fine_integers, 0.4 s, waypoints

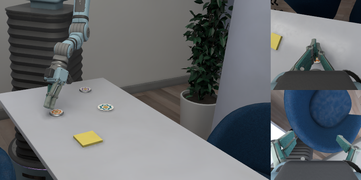R 552 -212 900, 0 0 -100, 0 -100 0, 120. L 564 249 788, 60 -3 -80, -39 -88 -26, 0. Camera 1648 745 1323, -92 -13 -36, -17 98 7
55200,-21197,90044,31415,-4,-7,11996,56353,24886,78842,-27758,7042,-9452,0

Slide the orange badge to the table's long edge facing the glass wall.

55199,-21183,90050,31410,-9,-8,12000,55865,24974,77453,-27762,7024,-9441,0
